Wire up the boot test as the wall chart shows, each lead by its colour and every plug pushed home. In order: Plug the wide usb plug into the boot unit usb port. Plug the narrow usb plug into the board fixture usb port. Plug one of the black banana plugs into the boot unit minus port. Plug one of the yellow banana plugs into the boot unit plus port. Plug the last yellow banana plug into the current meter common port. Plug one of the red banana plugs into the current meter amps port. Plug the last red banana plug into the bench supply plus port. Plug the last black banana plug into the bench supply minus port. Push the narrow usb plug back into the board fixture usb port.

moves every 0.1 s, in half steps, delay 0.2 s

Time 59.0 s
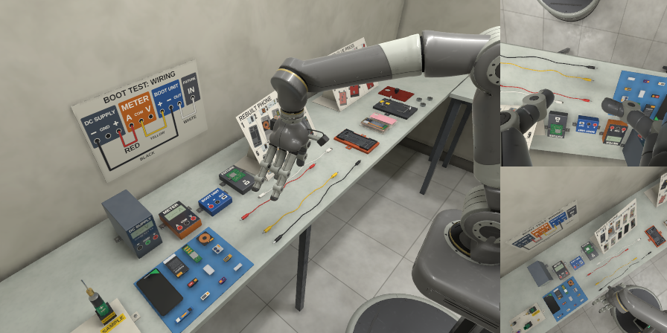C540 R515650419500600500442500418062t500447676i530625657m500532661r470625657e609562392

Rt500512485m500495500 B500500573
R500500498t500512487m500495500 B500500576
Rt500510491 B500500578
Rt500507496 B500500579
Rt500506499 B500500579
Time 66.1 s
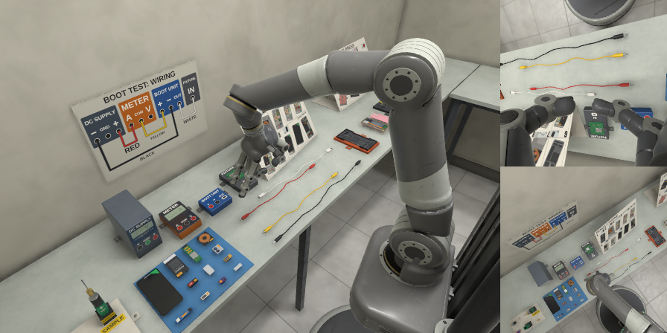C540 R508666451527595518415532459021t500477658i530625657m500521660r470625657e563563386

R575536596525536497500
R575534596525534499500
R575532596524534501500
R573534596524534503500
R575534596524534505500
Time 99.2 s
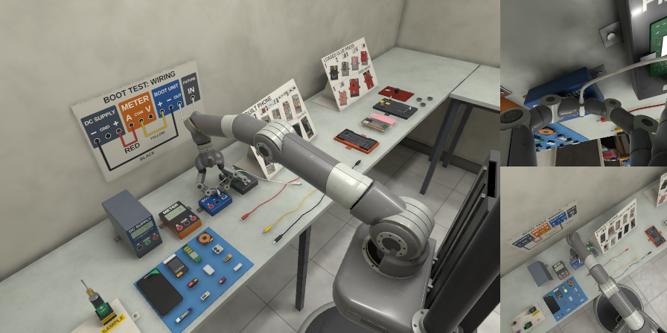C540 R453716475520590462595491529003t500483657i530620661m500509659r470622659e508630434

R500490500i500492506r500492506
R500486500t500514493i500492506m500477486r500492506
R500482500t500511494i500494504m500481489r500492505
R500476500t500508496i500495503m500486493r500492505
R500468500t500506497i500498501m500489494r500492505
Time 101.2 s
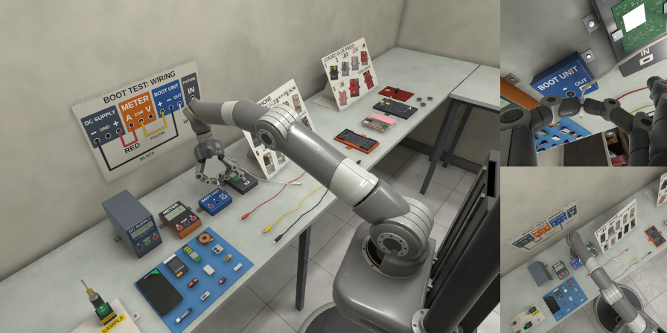C540 R455703475517595474598487517002t500484657i530597676m500509659r470594676e510608424

R505496495535518501500t500515491i500499500m500477485
R505496495535518501500t500516490m500475483
R503496494535518501500
R501498494533518500500
R503498494533518500500
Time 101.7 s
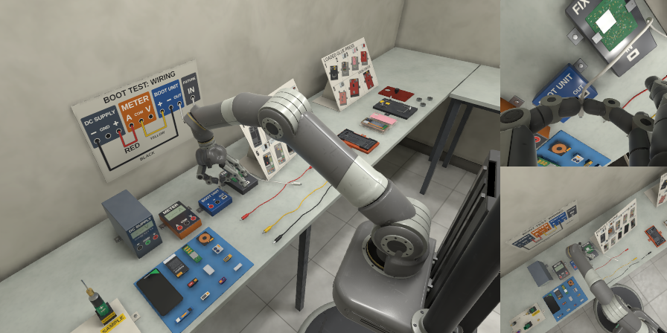C540 R456703474513599503599487495001t500484657i530595676m500509659r470594676e512593407

R503498494535518499500
R503498493535518499500
R502498492535518499500
R503498494535518499500
R503502494533518498500e466526424
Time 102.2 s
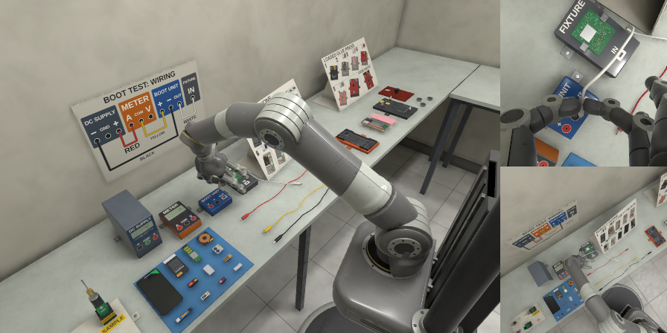C540 R457702474516594532596493474001t500484657i530595676m500509659r470594676e508590390

R503504494533518496500e456544412
R501502494535518497500e452560403
R501500494535518497500e452576401
R503500494533520496500e455586408
R501500496531520496500e458602412
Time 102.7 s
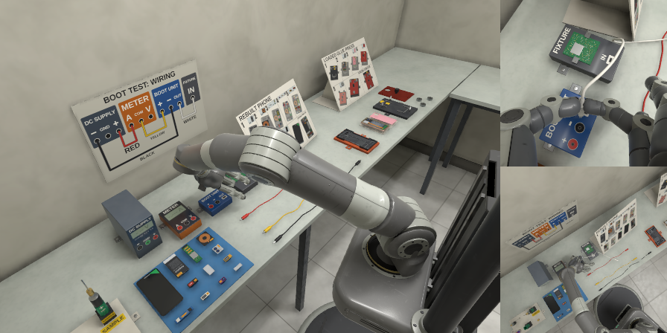C540 R458702473525579556590503456001t500484657i530595676m500509659r470594676e498603366

R501500496531518496500e461618419
R501500496531518496500e469628431
R503500496529520496500e475634448
R503502496528524493500e481630472
R503502496526526491500e484622497
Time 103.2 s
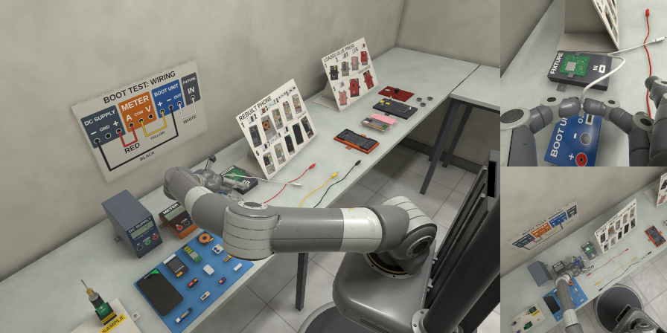C540 R459701472539560571580516443001t500484657i530595676m500509659r470594676e488634346

R505502497513524486500e485590526
R507502497498522481500e484554550
R506502499484514479500
R506508501475504481500
R506516501480500488500
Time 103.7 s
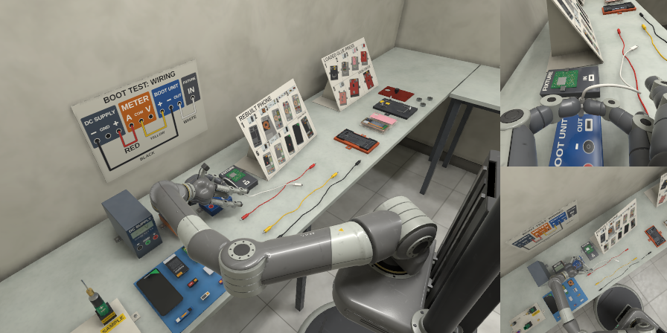C540 R460701470560545566569514429001t500484657i530595676m500509659r470594676e484654353

R504526501491500494500
R500524500m500476484
R500516500t500513492i500497501m500481488r500498501
Rt500510494i500494502m500486492r500495502
Rt500507496i500496502m500489495r500496502
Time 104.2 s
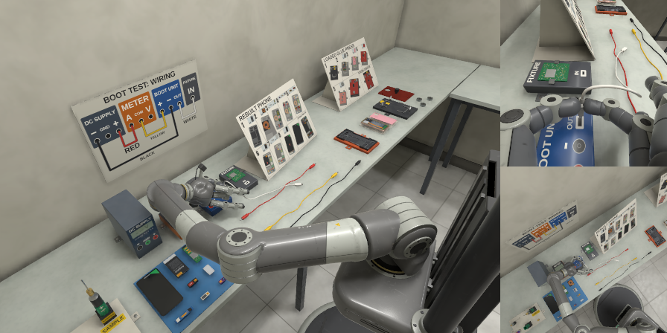C540 R461706470564547561569500428001t500484657i530595676m500509659r470594676e483655357

R500500500i500499501r500499500
Ri500502499m500489494r500502499
hold
hold
R498502498i500502499r500502499
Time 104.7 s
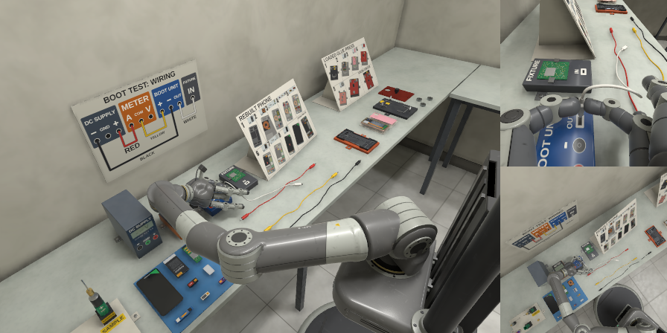C540 R461707470564547561569500428002t500484657i530592677m500509660r470592677e483655357

R496508497
R495510495
R493512495
R495510495
R500508500
R502506500
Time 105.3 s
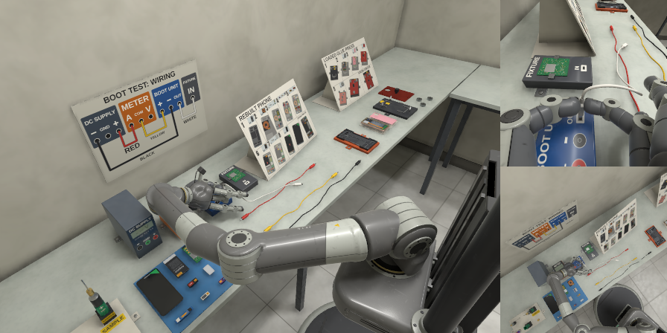C540 R460709469564547561569500428002t500484657i530593676m500509660r470594676e483656358

R500506500
R500506500
hold
R502506502t500509495i500501500m500487493
R502506502t500510494m500484491
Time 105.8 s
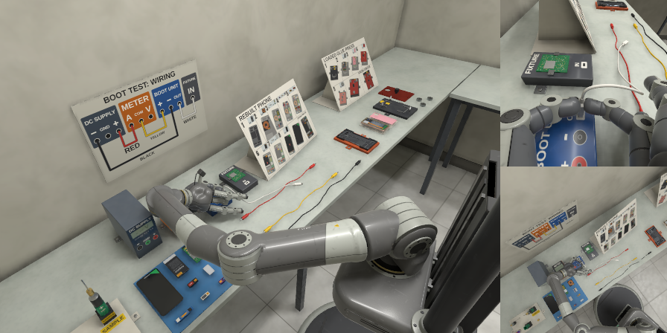C540 R460711469564547561569500428002t500484657i530593676m500509660r470594676e483657358

R504506503t500512493m500481489
R504506503t500514491m500479486
R504506501t500515490m500477484
R502508498t500516490m500475483
R500510498
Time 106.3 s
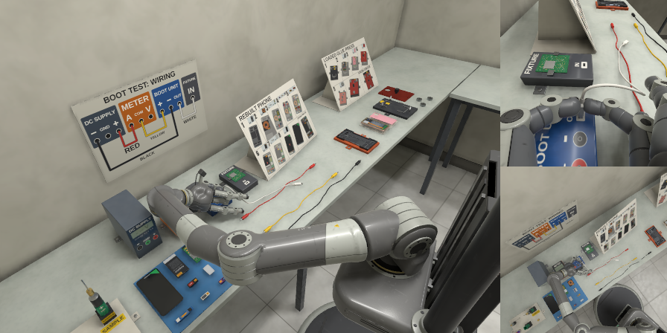C540 R460711469564547561569500428001t500484657i530595676m500509659r470594676e483657358

R500512500
R500512502498500500500
R498512502
R500514500
hold
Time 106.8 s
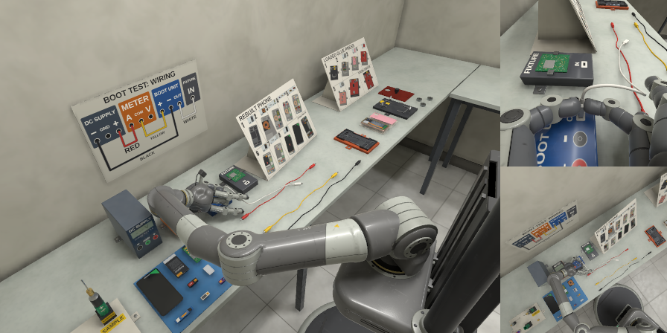C540 R460711469564548561569500428001t500484657i530594676m500509659r470594676e483657358

R500516498
R502518498
R500518498
R500516500
R500516500
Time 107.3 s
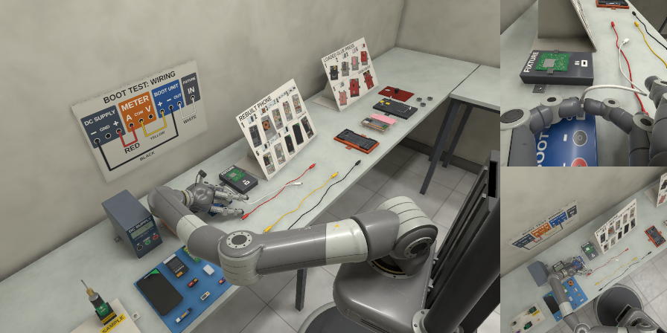C540 R460713469563548561569500428001t500484657i530594676m500509659r470594676e483658358

R500516502
R500518502
R502520500
hold
R502520500m500474482
